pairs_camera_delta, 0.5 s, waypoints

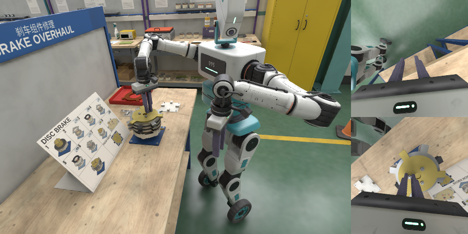R -147 -39 1096, 6 84 54, -80 36 -48, 12. L 161 123 754, 6 84 54, -52 49 -70, 36. Base. Camera 707, -6 -84 -54

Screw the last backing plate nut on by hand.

R: position x=-1 y=+0 z=+1 rotation rx=+3.7 ry=+54.8 rz=+35.2 grip=-12 | L: position x=+0 y=+0 z=+0 | base forward=+0 left=+0 turn_left=+0.0
